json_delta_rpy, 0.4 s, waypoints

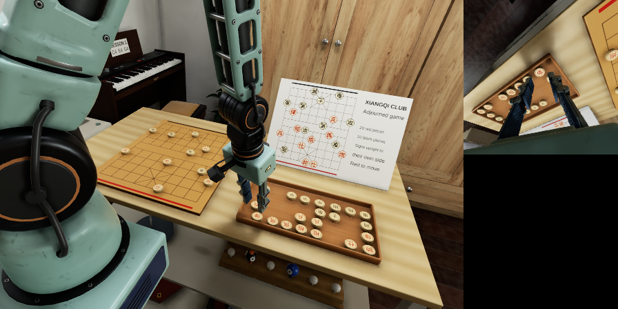R 359 -188 857, 26 -11 -96, 39 92 0, 35. Base. Camera -115 -260 1306, 80 23 -55, 32 -95 6

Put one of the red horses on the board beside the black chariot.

{"arm": {"position": {"x": -2.9, "y": -76.8, "z": -15.8}, "rotation": {"roll": -1.5, "pitch": -4.3, "yaw": 18.7}}, "base": {"forward": -0.1, "left": -0.2, "turn_left": 0.0}}
